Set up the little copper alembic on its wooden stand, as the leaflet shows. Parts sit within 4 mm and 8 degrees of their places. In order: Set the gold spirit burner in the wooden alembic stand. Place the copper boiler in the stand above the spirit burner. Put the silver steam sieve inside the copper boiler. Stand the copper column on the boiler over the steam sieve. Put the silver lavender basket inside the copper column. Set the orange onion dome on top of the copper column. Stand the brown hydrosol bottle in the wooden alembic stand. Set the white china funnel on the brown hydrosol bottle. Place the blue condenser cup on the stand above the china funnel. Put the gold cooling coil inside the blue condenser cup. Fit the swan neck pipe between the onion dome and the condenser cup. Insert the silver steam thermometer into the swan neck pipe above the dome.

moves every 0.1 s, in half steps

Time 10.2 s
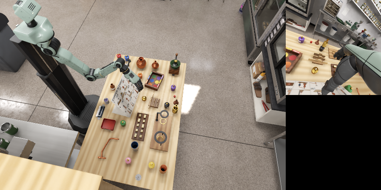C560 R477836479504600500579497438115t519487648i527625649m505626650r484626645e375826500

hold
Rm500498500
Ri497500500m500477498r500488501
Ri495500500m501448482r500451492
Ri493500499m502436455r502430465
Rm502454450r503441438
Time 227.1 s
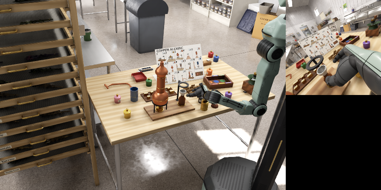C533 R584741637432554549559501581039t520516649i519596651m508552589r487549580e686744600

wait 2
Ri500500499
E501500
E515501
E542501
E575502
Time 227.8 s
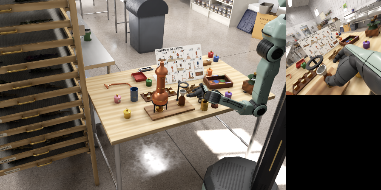C533 R585741637432554549559501581038t520516649i520596650m508552589r487548580e686744600

E606503
E630504
E644504
E646504
E637504
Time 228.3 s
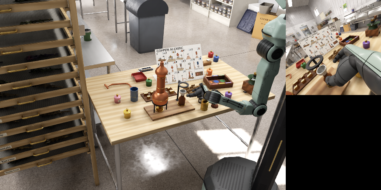C533 R584741637432554549559501581038t520516649i520596650m508552589r487548580e686744600

E616504
E587503
E551501
hold
hold
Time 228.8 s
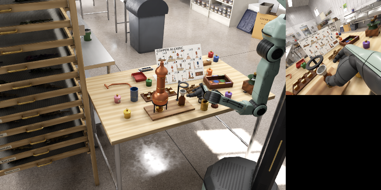C533 R584741637432554549559501581038t520516649i520596650m508552589r487548580e686744600

hold
hold
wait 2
R503480501501500497500t500498500i500502500
R505460503501498496500t500495500i500505500
R506442504499490485500t500492500i500509500
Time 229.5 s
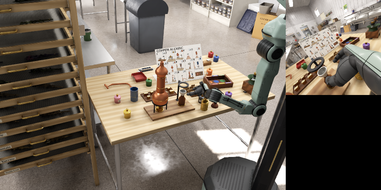C533 R585737637432555549559500581041t520515649i520598650m508552589r487548580e684744600

R502432506501484477500t500490500i500510500
R497442505503482476500t500490500i500510500
R491460505504484480500
R489474506503484482500
R487480504503484484500
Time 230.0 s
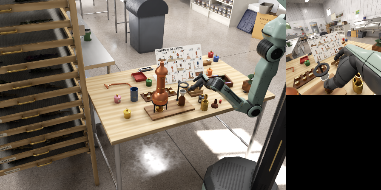C533 R584724638438568539544488589060t520502649i519610650m508552589r487548580e677744598

R485482505504486486500t500499500
R482484504502484487500
R477488506502482487500
R472492505503480484500
R463494508503476484500
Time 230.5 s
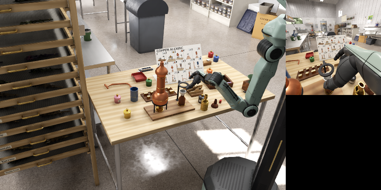C533 R579720639443576531526480595061t520501649i519611650m508552589r487548580e670744598

R452496509503470484500
R449500510501468483500
R447502511501468483500
R443506512503468484500
R443510512504466486500
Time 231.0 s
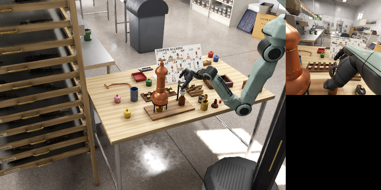C533 R565721642449584517493477597061t520501649i519611650m508552589r487548580e660742600

R446510514504466486500
R446510515504468486500
R448510515505468488500
R452512515505466488500
R457512516506466487500
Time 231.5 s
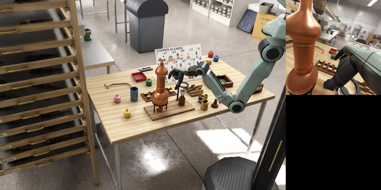C533 R550724645458591505460476588061t520501649i519611650m508552589r487548580e652740604

R459510517509466489500
R459508517509466489500
R461510517510466491500
R464510518510468491500
R466512519510468491500
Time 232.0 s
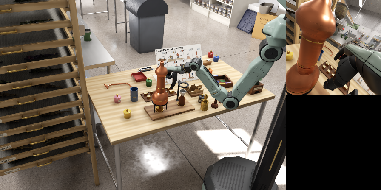C533 R540727650468595502431475568061t520501649i519611650m508552589r487549580e644737611

R468510519512466492500
R468510519513466494500
R468512519513466494500
R466512519513468494500
R466512519513468494500
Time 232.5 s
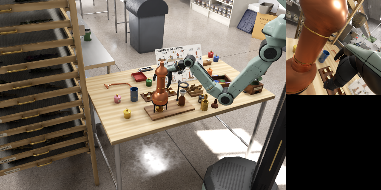C533 R531730655475597504412475540061t520501649i519611650m508552589r487549580e638733617

R466512517513466494500
R466514517513466494500
R465514516511468496500
R463512514513468496500
R460510513513466496500
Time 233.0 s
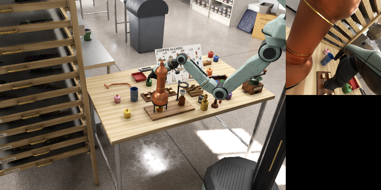C533 R522734660478597508403477510061t520501649i519611650m508552589r487549580e630727624

R458510512513466496500
R457510510515468495500
R454508507515468495500
R451506505516468497500
R451504503516468497500
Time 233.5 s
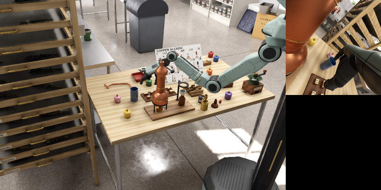C533 R508736663479597516405484472061t520501649i519611650m508552589r487549580e618717630

R449504500518468496500
R445502499518470498500
R444502497519470500500
R444504495519470500500
R444508495519470500500
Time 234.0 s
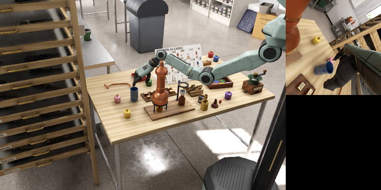C533 R493738663476594526418494444061t520501649i519611650m508552589r487549580e605703634

R453512496515474501500
R463516497511482503500
R479518499507490502500
R490514501504496501500
hold
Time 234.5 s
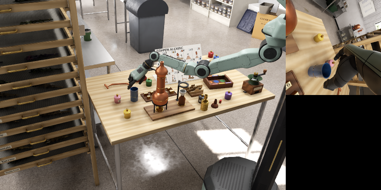C533 R484741662471591530427500431061t520501649i519611650m508552589r487549580e598692635

R500502500
hold
R500500500
hold
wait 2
R499512503500498500500t500503500i500495500
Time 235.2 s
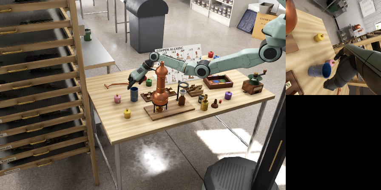C533 R484742663471591531427500431061t520501649i519611650m508552589r487549580e598692635

R497528505t500504500i500494500
R497540505t500504500i500494500
R497542505t500504500i500494500
R499532503t500504500i500494500
R498516501t500504500i500494500
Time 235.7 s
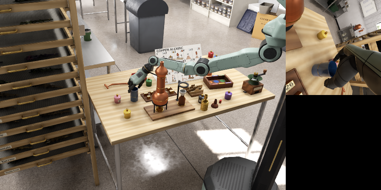C533 R483751664471591531428500431050t520507649i520601650m508552589r487549580e597689636

R500506500t500504500i500494500
Rt500504500i500495500
Rt500504500i500495500
Rt500504500i500495500
Rt500505500i500495500
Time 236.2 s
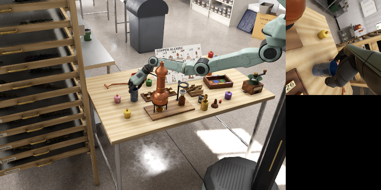C533 R483752664471591531428500431041t520513649i520593650m508552589r487549580e597689636

Rt500505500i500500501
Rt500505500i500501500
Rt499500500
Rt500504499i500494499r500500499
Rt501508499i501489499m500500497r500500497
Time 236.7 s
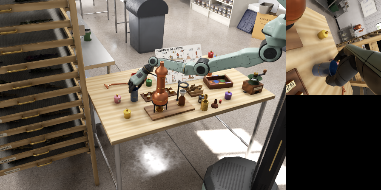C533 R483752664471591531428500431036t519517649i520593650m508552589r487549580e597689636

Rt501513499i501486499m500500496r500500496
hold
Rt500514499i501487498m500500496r500500497
Rm500500496r500500497
R500498500r500500497
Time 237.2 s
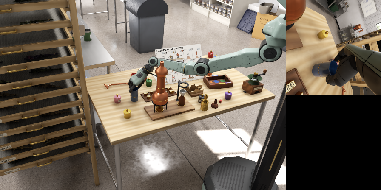C533 R483752664471591531428500431034t519518649i519590650m508552583r487549574e597689636

R500492500i502487498m501500496r500501497
R500482500r500501497
R501464502m500500496r500501497
R504450507500498500500
R514438518500496500500m500501497r500501498
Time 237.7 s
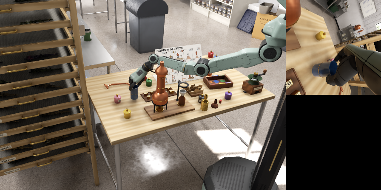C533 R484745664471591531428500430034t519518649i520590650m508553578r487550570e597690636

R522430529500496500500
R529420537498494501500m500501499r499501498
R534414539497494499500
R538412540499494498500
R540410540500494500500
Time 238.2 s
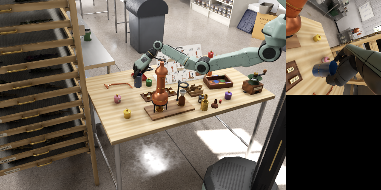C533 R492724674469591528432500427035t519518649i520590650m508554576r486551567e600689643

R540410538500494500500
R542412539
R541412537499496498500
R541414535499494498500
R537426530
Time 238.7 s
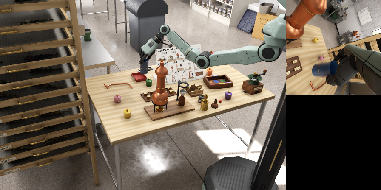C533 R503700684467591527435500424035t519518649i520590650m508554576r486551567e602683651

R529442524
R518464515
R509480508
R504492501
hold
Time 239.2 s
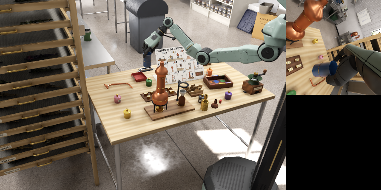C533 R507691688468591527436500423035t519518649i520590650m508554576r486551567e603679655

hold
hold
B498500500
B491500501
B481500503
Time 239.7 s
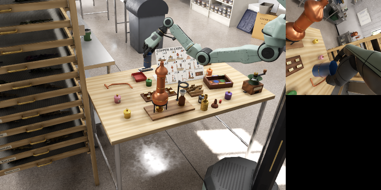C533 R508692687468591527436500423035t519518649i520590650m508554576r486551567e604679654

B471500505
B462500506
B455500506
B450500507
B445499508
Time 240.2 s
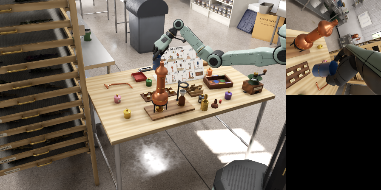C533 R526691675467591526437500422035t519518649i520590650m508554576r486551567e622679643

B442499509
B441500507
B442500506
B445500508
R498500501500498500500 B449499508
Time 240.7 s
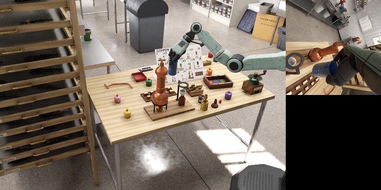C533 R554691656466591525440500420035t519518649i520590650m508554576r486551567e650679628

B454500506
B462500504
B470500503
B479500504
B489500502
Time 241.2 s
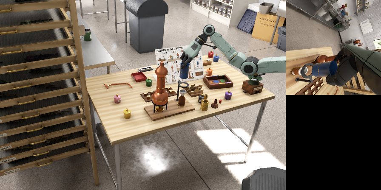C533 R570691646465591524442500419035t519518649i520590650m508554576r486551567e667679619

hold
hold
hold
hold
hold
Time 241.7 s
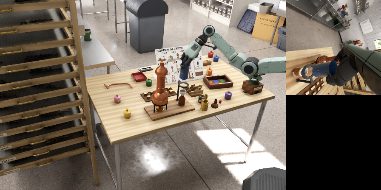C533 R570691645466591524442500419035t519518649i520590650m508554576r486551567e667679619

hold
hold
hold
R502508501
R504518501500502500500
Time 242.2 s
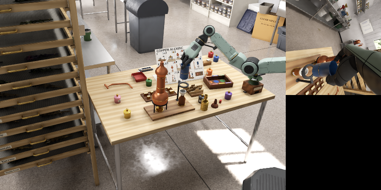C533 R570692645466591524442500419035t519518649i520590650m508554576r486551567e668679619

R503534503
R503546505500502500500
R503538503
R502520501
hold
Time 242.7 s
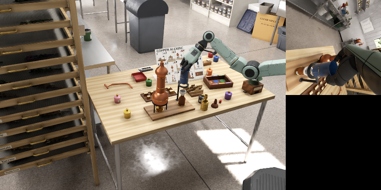C533 R571701646466591525441500419035t519518649i520590650m508554576r486551567e670685618

hold
hold
R500500500
hold
hold
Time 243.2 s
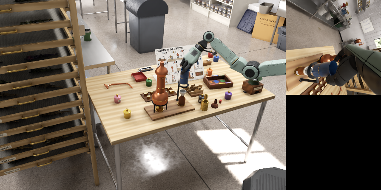C533 R571702646466591525441500419035t519518649i520590650m508554576r486551567e670685618

hold
R500500500502500500500
R500504500
R498508499502500500500
R498510499
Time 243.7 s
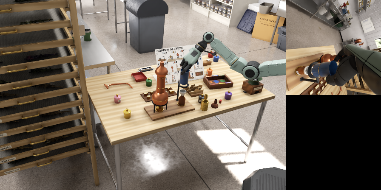C533 R571703646466591526441501419035t519518649i520590650m508554576r486551567e670685618

R500510498
R502510500
R502510500
R500508500
R500506500
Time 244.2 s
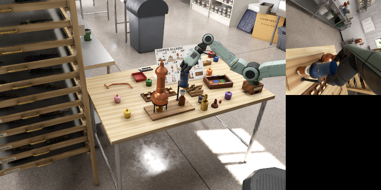C533 R570706646466591526441501419035t519518649i520590650m508554576r486551567e670687617

R500504500
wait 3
Rt500507499i501493499
R501496498t500501500i500500501
R501490498t500499500i500501500
R501486498
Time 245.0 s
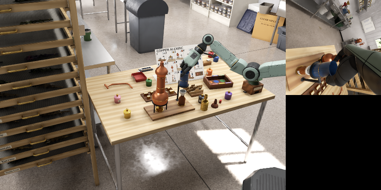C533 R571706646466591526441501419037t519516649i520592651m508554576r486551567e671687617

R503480497t500499500i500500499
R505478497t500499500i500501500
R505474497t500496500i500505500m500500501r500500501
R505472497t500493500i500509500m500499506r500498506
R503476497t500496500m500500507r501499506
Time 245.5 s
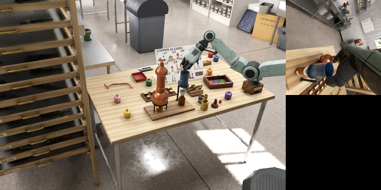C533 R572699645466590526441501419044t519512649i519597650m508553578r486550569e670685617

R501484498t500499500i500504500m500500507r501499507
R501492498m500500507r500499506
Rm500499506r500499505
Rt500501500r500499504
Rm500500502r500500502
